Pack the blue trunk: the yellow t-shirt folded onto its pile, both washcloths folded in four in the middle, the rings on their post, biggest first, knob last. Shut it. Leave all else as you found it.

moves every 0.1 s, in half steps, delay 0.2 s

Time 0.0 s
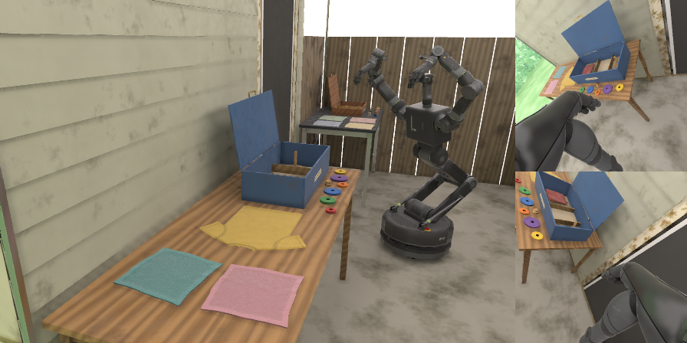C518 R689573966500600500406500465096t515488623i521606624m504606625r487607622l472604602e729575999 L747568879500600500594500535096t515512623i521394624m504394625r487393622l472396602e821570854

hold
L502502500 B501502497
B503508488
R502502500 B506517475
R502502496 B510526463
L500502494 B514533452
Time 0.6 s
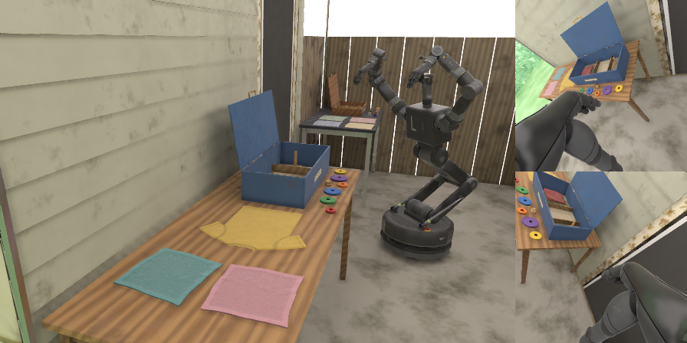C518 R689573968500600500406500467096t515488623i521606624m504606625r487607622l472604602e730575999 L745568879500600500595500533096t515512623i521394624m504394625r487393622l472396602e819570852

B517539443
B519544434
B521549427
B522551423
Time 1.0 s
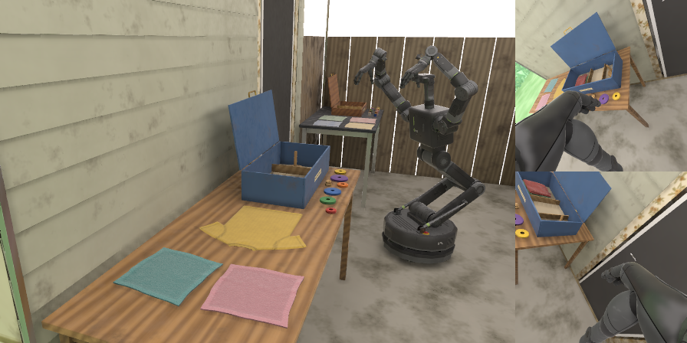C518 R690573970500600500402500482096t515488623i521606624m504606625r487607622l472604602e739575999 L732568874500600500598500518096t515512623i521394624m504394625r487393622l472396602e803570839

B523552423
B523552423
B523551424
B521548427
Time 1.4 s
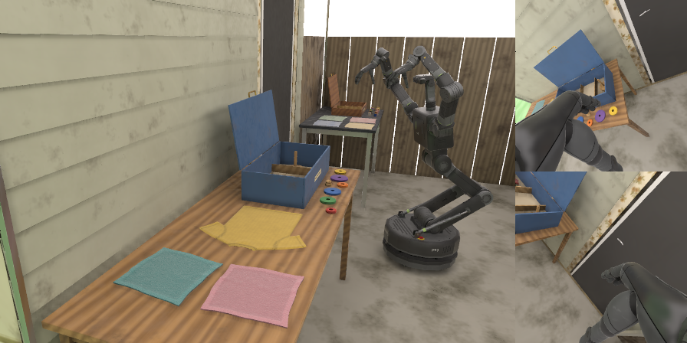C518 R693573974500600500400500504096t515488623i521606624m504606625r487607622l472604602e754575999 L712568871500600500600500496096t515512623i521394624m504394625r487393622l472396602e774570821

B519544435
R502502504 B517539442
B514533452
B510525463
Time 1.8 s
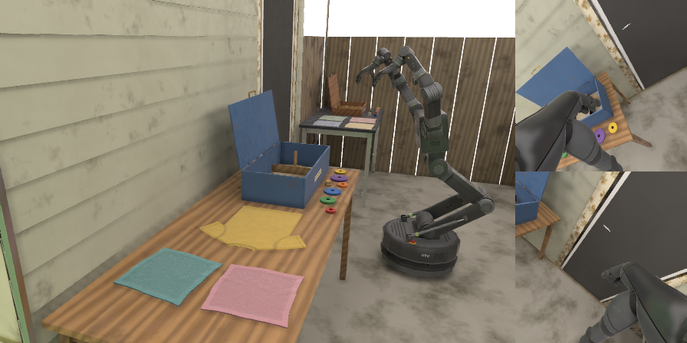C518 R695573977500600500403500525096t515488623i521606624m504606625r487607622l472604602e765575999 L692568872500600500597500475096t515512623i521394624m504394625r487393622l472396602e742570811

B506517474
B503509486
hold
hold
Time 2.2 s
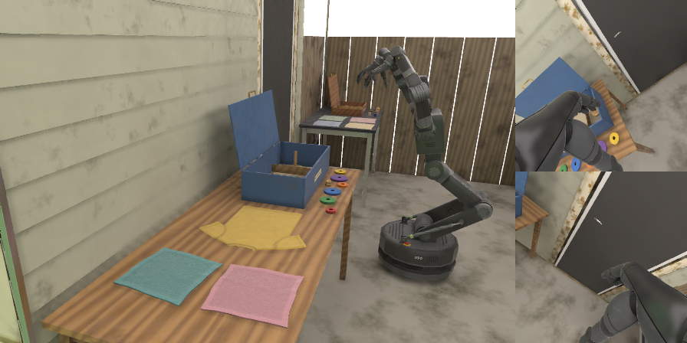C518 R696573979500600500406500535096t515488623i521606624m504606625r487607622l472604602e771575999 L683568874500600500594500465096t515512623i521394624m504394625r487393622l472396602e724570808

hold
hold
hold
hold
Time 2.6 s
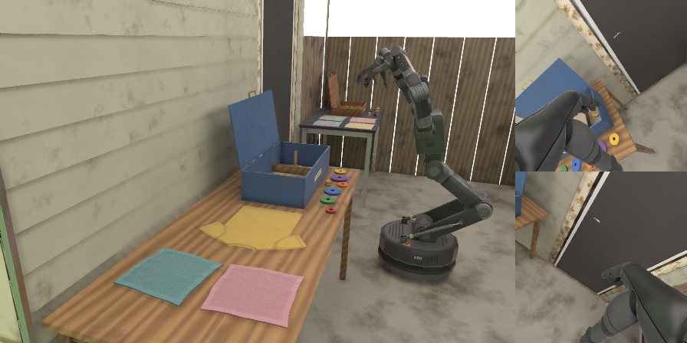C518 R697573979500600500406500535096t515488623i521606624m504606625r487607622l472604602e771575999 L683568875500600500594500465096t515512623i521394624m504394625r487393622l472396602e723570808

B500503500
B500509500
B500515500
B500521500
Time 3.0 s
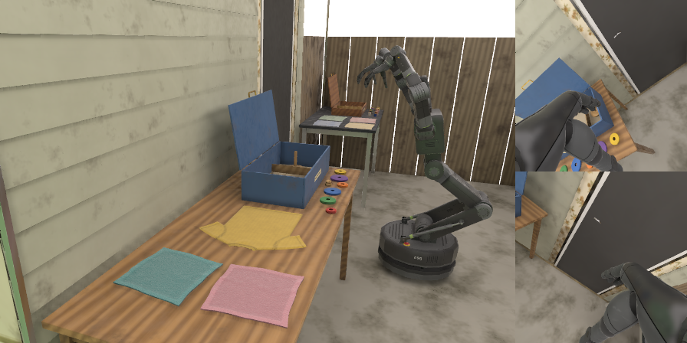C518 R697574979500600500406500535096t515488623i521606624m504606625r487607622l472604602e771575999 L683568875500600500594500465096t515512623i521394624m504394625r487393622l472396602e723570808

B500527500
B501533500
B501538500
B500542500
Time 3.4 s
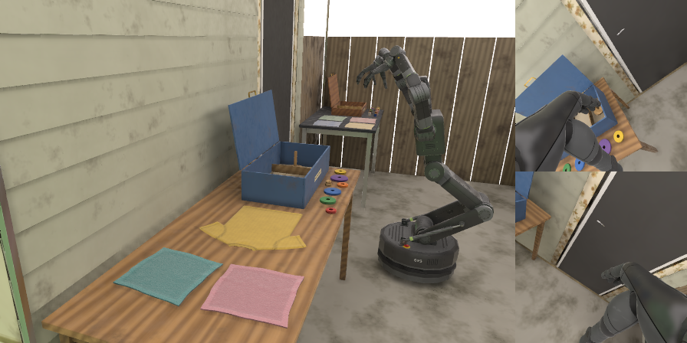C518 R693574970500600500406500535096t515488623i521606624m504606625r487607622l472604602e768575996 L680568865500600500594500465096t515512623i521394624m504394625r487393622l472396602e720570800

B500547500
B500551501
B501555501
B501559500
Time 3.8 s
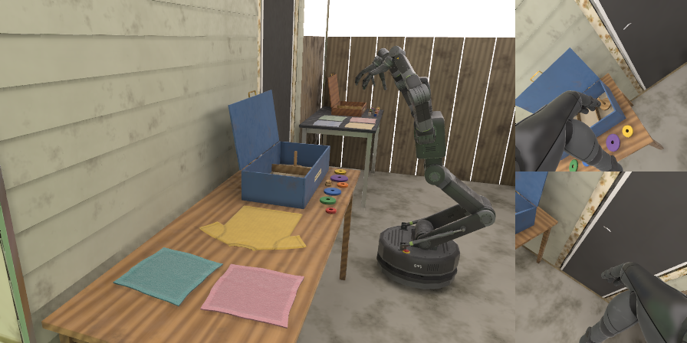C518 R687573952500600500406500535096t515488623i521606624m504606625r487607622l472604602e761575979 L673568848500600500594500465096t515512623i521394624m504394625r487393622l472396602e713570783

B501562500
B500566500
B500568501
B501569501
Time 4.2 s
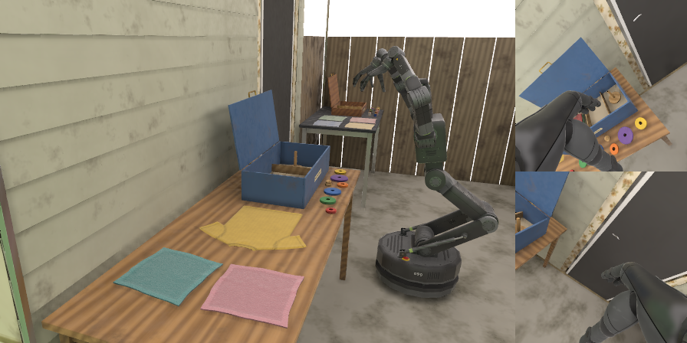C518 R677574928500600500406500535096t515488623i521606624m504606625r487607622l472604602e752575956 L664568824500600500594500465096t515512623i521394624m504394625r487393622l472396602e705570760

B501570501
B501571500
B501572500
B501571500
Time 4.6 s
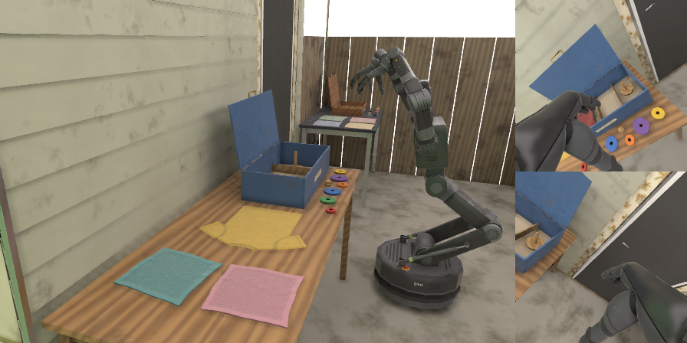C518 R666574900500600500406500534096t515488623i521606624m504606625r487607622l472604602e742575929 L653568796500600500594500465096t515512623i521394624m504394625r487393622l472396602e694570732

B500569500
B500569500
B501566500
B501563501
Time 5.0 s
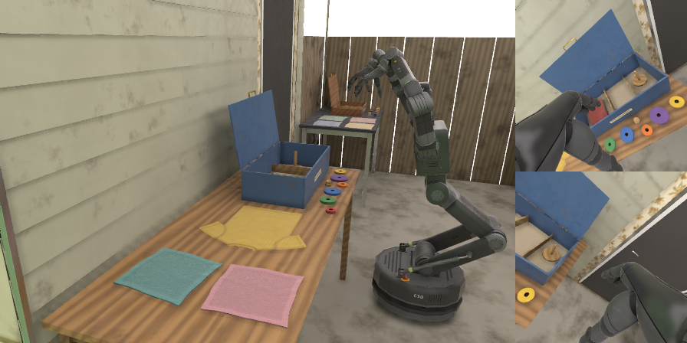C518 R656574871500600500406500534096t515488623i521606624m504606625r487607622l472604602e731575900 L642568767500600500594500465096t515512623i521394624m504394625r487393622l472396602e683570704

B501561501
B500558500
B500555500
B500550500
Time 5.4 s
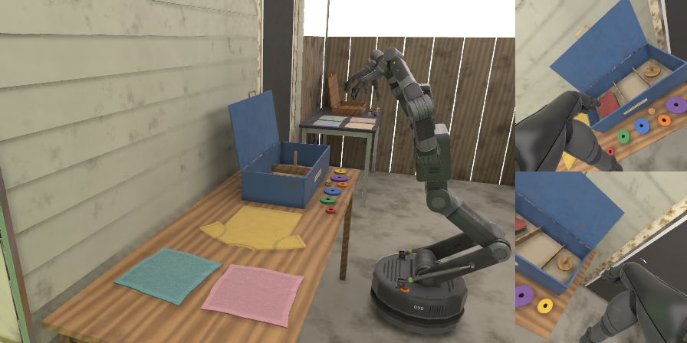C518 R646573846500600500406500534096t515488623i521606624m504606625r487607622l472604602e721575875 L633568742500600500594500466096t515512623i521394624m504394625r487393622l472396602e674570678

B501545501
B501541500
B501535500
B500530500
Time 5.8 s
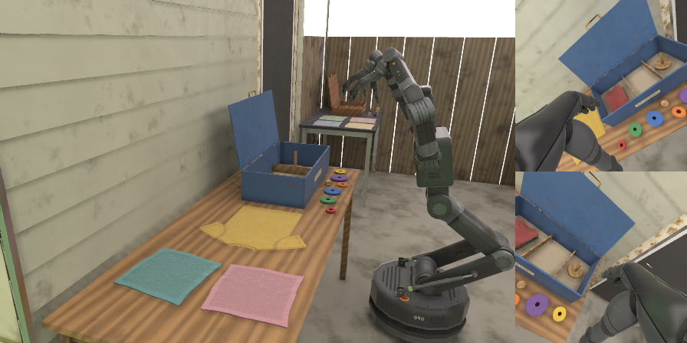C518 R638573826500600500406500534096t515488623i521606624m504606625r487607622l472604602e713575854 L626568722500600500594500466096t515512623i521394624m504394625r487393622l472396602e666570657

B500525500
B500519500
B500513500
B500507500
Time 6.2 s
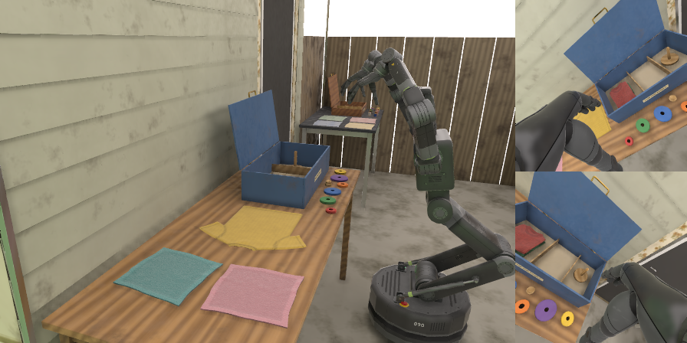C518 R634573815500600500406500534096t515488623i521606624m504606625r487607622l472604602e708575842 L621568710500600500594500466096t515512623i521394624m504394625r487393622l472396602e662570645

hold
hold
hold
hold
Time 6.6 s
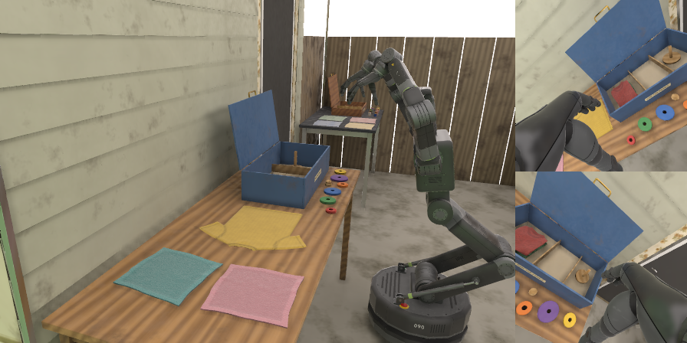C518 R633573812500600500406500534096t515488623i521606624m504606625r487607622l472604602e707575838 L620568708500600500594500466096t515512623i521394624m504394625r487393622l472396602e660570642

hold
B500502500
B502506500
B504513500
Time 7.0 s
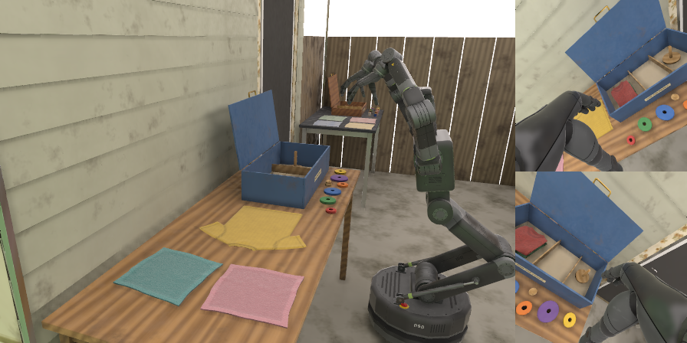C518 R633573813500600500406500534096t515488623i521606624m504606625r487607622l472604602e707575838 L620568708500600500594500466096t515512623i521394624m504394625r487393622l472396602e660570642

B507521500
B509528499
B511534499
B513540499
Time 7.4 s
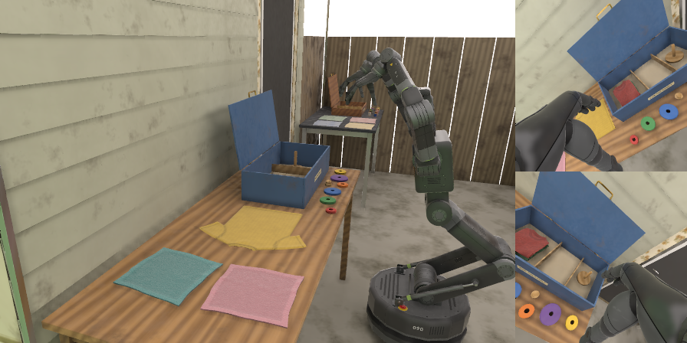C518 R630573808500600500406500534096t515488623i521606624m504606625r487607622l472604602e704575834 L617568703500600500594500466096t515512623i521394624m504394625r487393622l472396602e657570638

B515546500
B517552500
B518555499
B519560499
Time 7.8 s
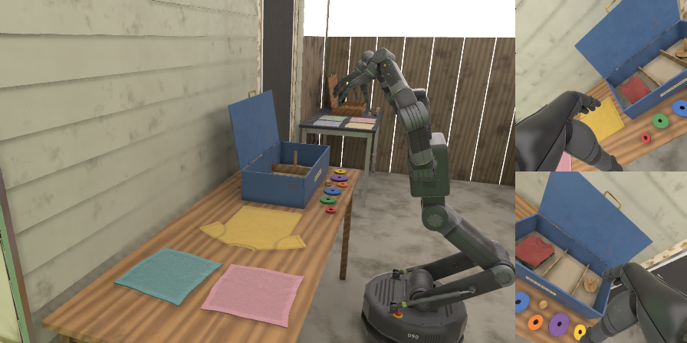C518 R618573793500600500406500534096t515488623i521606624m504606625r487607622l472604602e693575820 L605568689500600500594500465096t515512623i521394624m504394625r487393622l472396602e646570624

B520563499
B521566499
B522568499
B522568499
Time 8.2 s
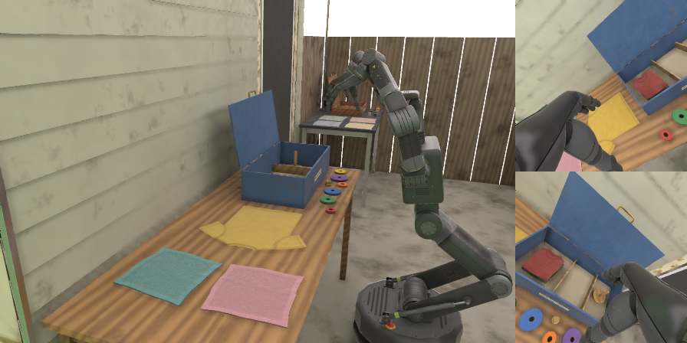C518 R601573772500600500406500535096t515488623i521606624m504606625r487607622l472604602e678575800 L588568667500600500594500465096t515512623i521394624m504394625r487393622l472396602e630570603

B523570499
B523569499
B522568499
B522567499
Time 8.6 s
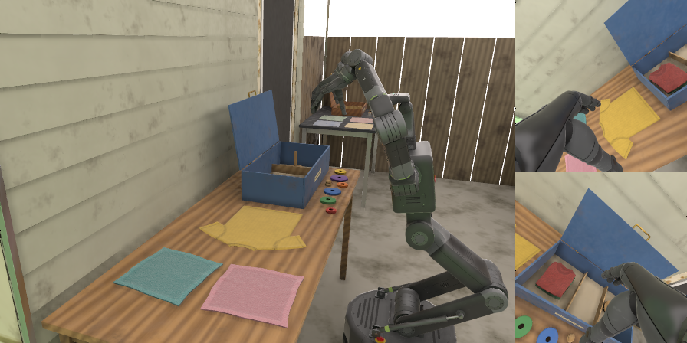C518 R582573747500600500406500535096t515488623i521606624m504606625r487607622l472604602e659575776 L568568643500600500594500465096t515512623i521394624m504394625r487393622l472396602e610570579

B521565499
B520562499
B518557499
B516552500
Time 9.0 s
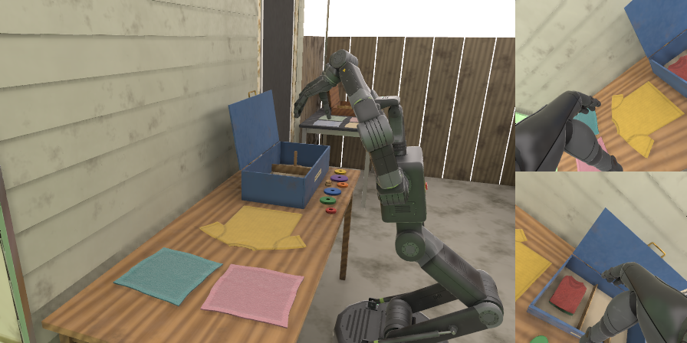C518 R564573724500600500406500535096t515488623i521606624m504606625r487607622l472604602e640575752 L550568620500600500594500465096t515512623i521394624m504394625r487393622l472396602e591570556

B515547500
B514541499
B512536499
B510530500
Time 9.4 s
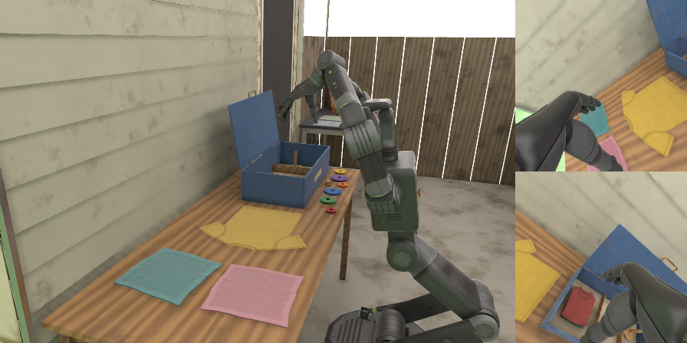C518 R550573706500600500406500535096t515488623i521606624m504606625r487607622l472604602e626575733 L535568602500600500593500464096t515512623i521394624m504394625r487393622l472396602e576570537

B507523500
B505516500
B502509500
hold
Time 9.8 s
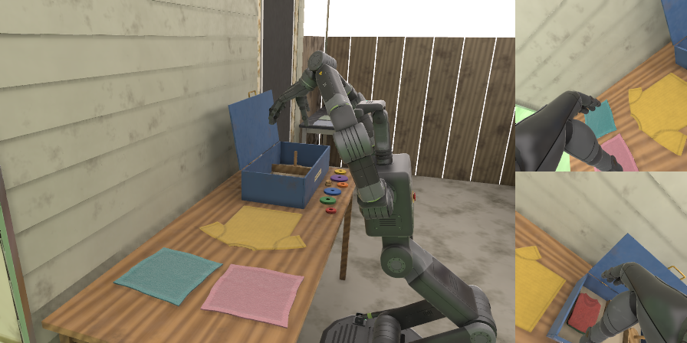C518 R542573696500600500407500535096t515488623i521606624m504606625r487607622l472604602e617575722 L527568592500600500593500464096t515512623i521394624m504394625r487393622l472396602e567570526

hold
hold
hold
hold
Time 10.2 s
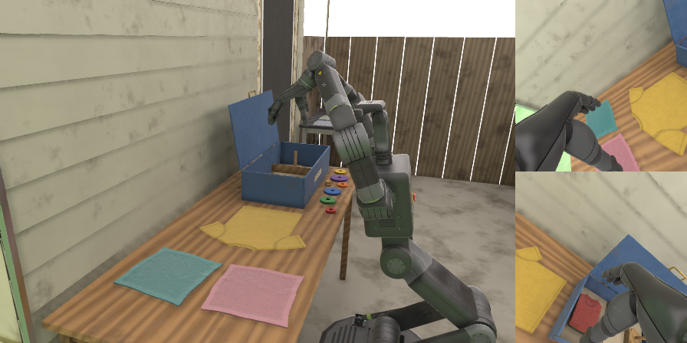C518 R541573696500600500406500535096t515488623i521606624m504606625r487607622l472604602e616575720 L527568592500600500593500464096t515512623i521394624m504394625r487393622l472396602e566570525

hold
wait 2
R500502500 L500502500
R500504500e502496504 L500504500e500496496
Re506492506 Le501490490
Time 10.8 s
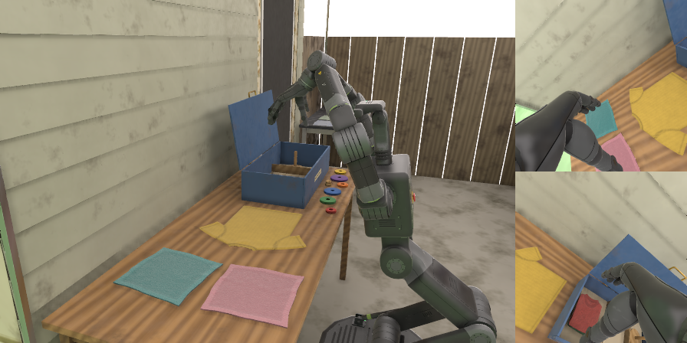C518 R541573696500600500406500535096t515488623i521606624m504606625r487607622l472604602e616575720 L527568592500600500593500464096t515512623i521394624m504394625r487393622l472396602e566570525

Re509486509 Le503486486
Re509484511 Le503482486
Re511482511 L500504500e503480482
R500504500e513478513 Le503476480
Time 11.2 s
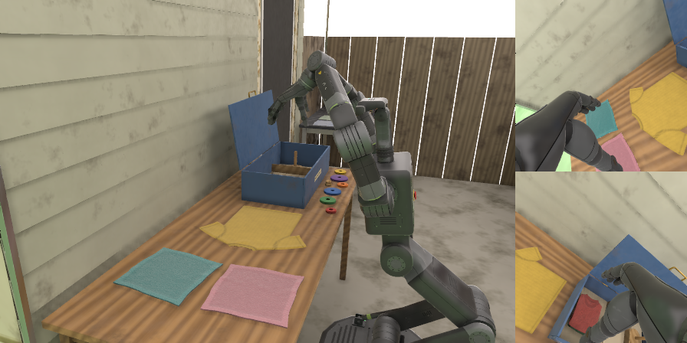C518 R541574696500600500406500535096t515488623i521606624m504606625r487607622l472604602e616573721 L527568591500600500593500464096t515512623i521394624m504394625r487393622l472396602e566569523

Re515474513 Le505472480
Re515472513 Le505470478
Re515470513 Le505468478
Re515470513 Le505468478
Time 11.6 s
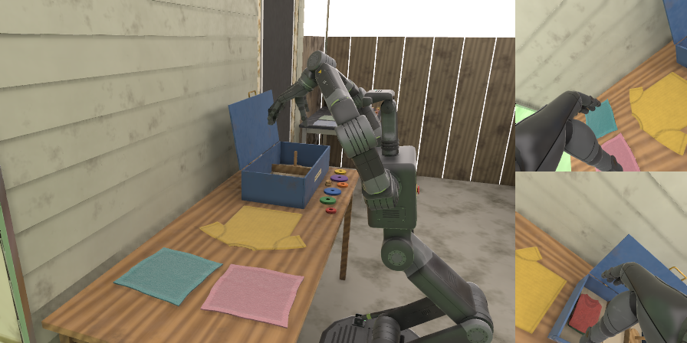C518 R541574696500600500406500535096t515488623i521606624m504606625r487607622l472604602e619569724 L527568592500600500593500464096t515512623i521394624m504394625r487393622l472396602e567564520

Re515470513 Le505468480
Re513470511 Le503468482
Re513470511 Le503468482
R500502500e511470511 Le503468484
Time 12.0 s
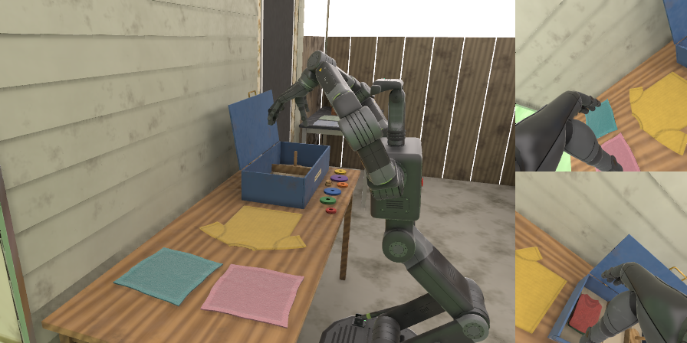C518 R541574696500600500406500535096t515488623i521606624m504606625r487607622l472604602e622563726 L527568591500600500593500464096t515512623i521394624m504394625r487393622l472396602e568558516

Re511470511 Le503468484
Re511470509 Le503468486
Re509472509 L502500500e503470488
R502500500e508476506 Le501474488
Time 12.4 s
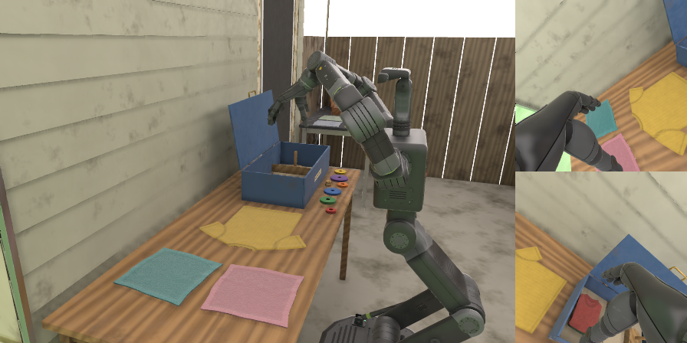C518 R541574696500600500406500535096t515488623i521606624m504606625r487607622l472604602e624557728 L527568591500600500593500464096t515512623i521394624m504394625r487393622l472396602e569551512

Re506480506 Le501478490
Re506482504 Le500482494
R500500500e504486502 L500500500e500486494
Re502490502 Le500490496
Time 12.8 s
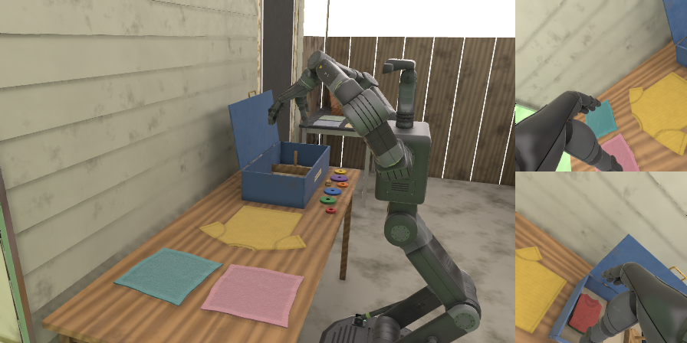C518 R541574696500600500407500535096t515488623i521606624m504606625r487607622l472604602e626552729 L527568592500600500593500464096t515512623i521394624m504394625r487393622l472396602e569546510

hold
hold
hold
hold
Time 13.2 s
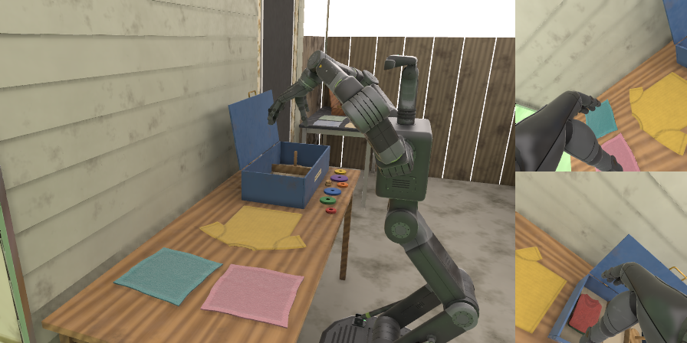C518 R541574696500600500406500535096t515488623i521606624m504606625r487607622l472604602e626550730 L527568592500600500593500464096t515512623i521394624m504394625r487393622l472396602e569544509

hold
L500500498
L498502492500498500500
L493506484500494502500
L489510475500490502500e511504487
L486514465500488502500e515506481
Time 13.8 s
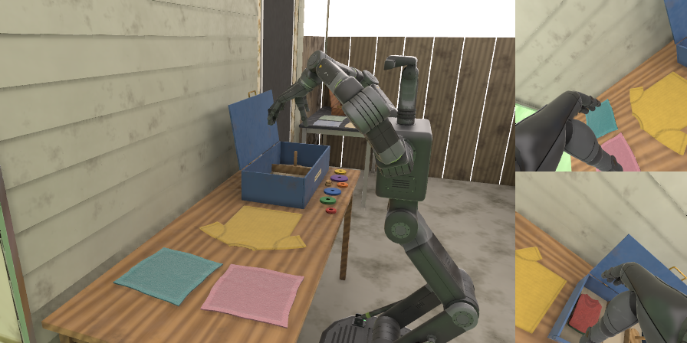C518 R541574696500600500406500535096t515488623i521606624m504606625r487607622l472604602e626550730 L527568591500600500594500465096t515512623i521394624m504394625r487393622l472396602e569544509

L485518457500484502500e519510477
L483522449500482502500e520516473
L481528443500478502500e522520471
L482532437500478502500e522524467
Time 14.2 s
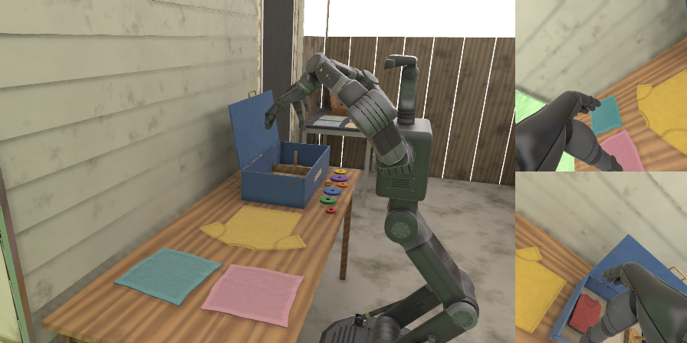C518 R541574696500600500406500535096t515488623i521606624m504606625r487607622l472604602e627550730 L524571584499600500597501474096t515512623i521394624m504394625r487393622l472396602e572546505

L482538433500476502500e524530463
L484544431502476500500e524534463
L486552429502476500500e524540463
L488558431502476498500e524544463
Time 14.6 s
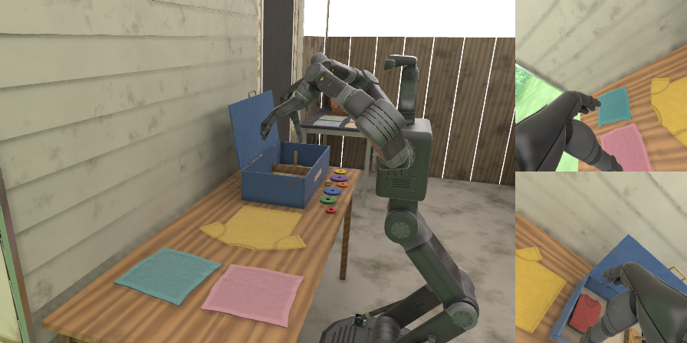C518 R541573696500600500406500535096t515488623i521606624m504606625r487607622l472604602e627550730 L520577571497600500599503489096t515512623i521394624m504394625r487393622l472396602e576551499

L492566437504476498500e520550465
L495574444504478496500e518556465
L501578454504482496500e514560469
L504584464506484496500e510566473
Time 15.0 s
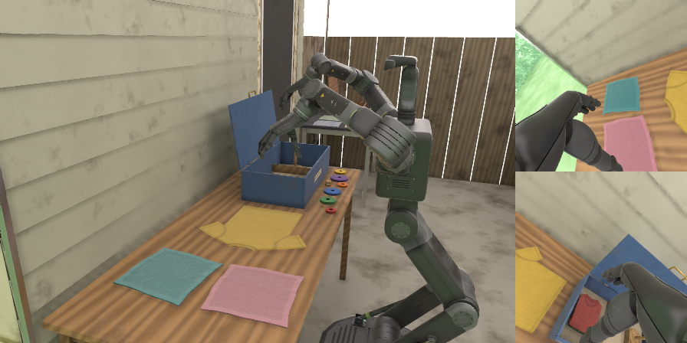C518 R541573696500600500406500535096t515488623i521606624m504606625r487607622l472604602e627550730 L518589558498600503600501506096t515512623i521394624m504394625r487393622l472396602e580560492

L505586478508486495500e503570476
L506588492508490495500e495572484
L508590506508494493500e487574491
L509588521508498493500e480578495
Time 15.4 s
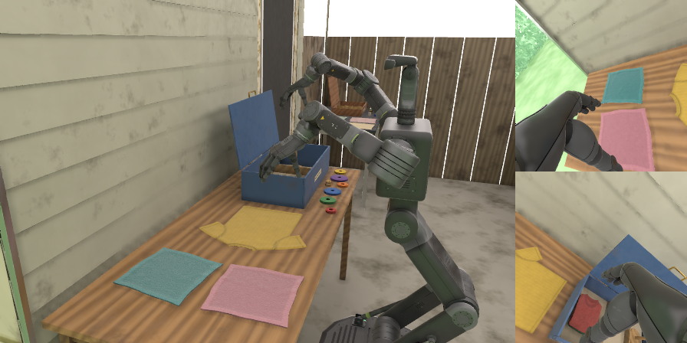C518 R541573695500600500406500535096t515488623i521606624m504606625r487607622l472604602e627550730 L518605552501600508599498516096t515512623i521394624m504394625r487393622l472396602e582573486

L508586533508500493500e470576502
L507584547508504493500e463578510
L507580557508506493500e455574521
L508574567506510492500e450570527
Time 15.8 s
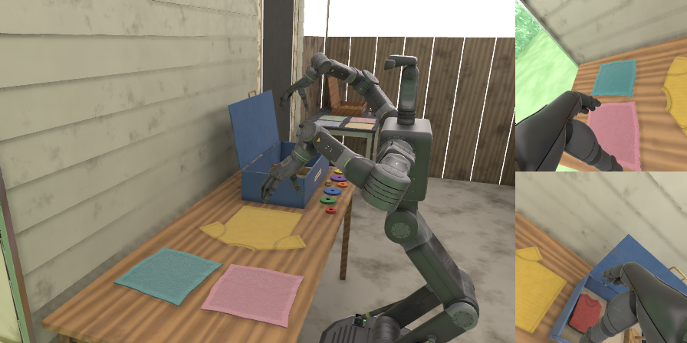C518 R541573696500600500406500535096t515488623i521606624m504606625r487607622l472604602e627550730 L520622556506599515598492517096t515512623i521394624m504394625r487393622l472396602e579588485

L509566577504512494500e444562535
L515560583502516496500e441556542
L517552585502518498500e443546545
L521546587500520500500e441536550
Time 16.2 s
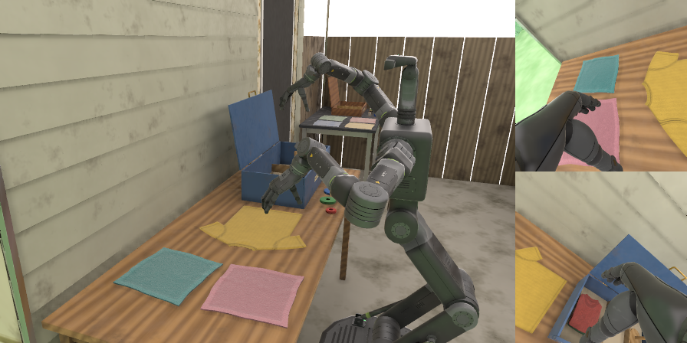C518 R541573696500600500406500535096t515488623i521606624m504606625r487607622l472604602e626550730 L522636570511598518599487510096t515512623i521394624m504394625r487393622l472396602e569602490

L523540586498522502500e441526552
L525532582496522504500e443518555
L527528576496522506500e446510557
L528524570494520508500e449504555
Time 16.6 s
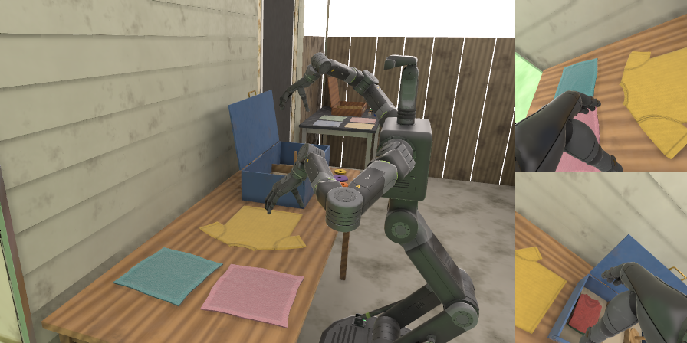C518 R541574696500600500406500535096t515488623i521606624m504606625r487607622l472604602e627550730 L526644586513598516599487496096t515512623i521394624m504394625r487393622l472396602e558610500

L528522562494520508500e455498553
L525518554493520510500e461496552
L523514548493520510500e465492548
L524514542493518510500e467488546
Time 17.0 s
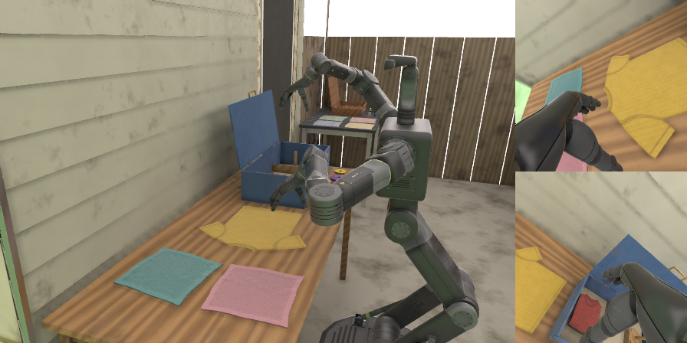C518 R541573696500600500406500535096t515488623i521606624m504606625r487607622l472604602e627550730 L531649599511599510598491483096t515512623i521394624m504394625r487393622l472396602e547611511

L520510535493516510500e471486542
L518510529494512508500e474484536
L515508523494512508500e480486533
L511508517496510506500e486488527
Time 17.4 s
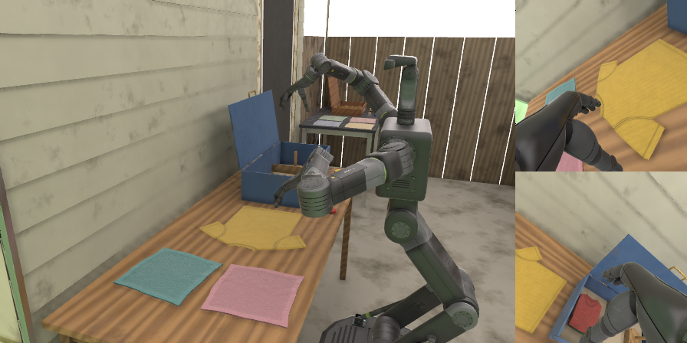C518 R541574696500600500406500535096t515488623i521606624m504606625r487607622l472604602e626550730 L535651607505600504596497471096t515512623i521394624m504394625r487393622l472396602e541609520

L509504513496508506500e489494519
L507504508498504504500e491494513
hold
hold
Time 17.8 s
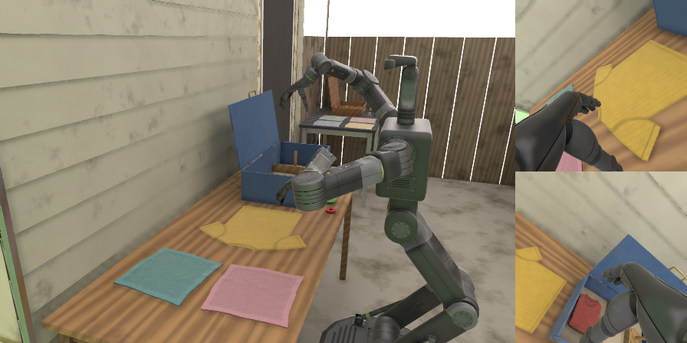C518 R541574696500600500406500535096t515488623i521606624m504606625r487607622l472604602e627550730 L537652610501600500594499466096t515512623i521394624m504394625r487393622l472396602e538607525

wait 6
R500502498498500500500
R498504492494502502500 L502504500
R497508484486504501500
R493514476478506503500
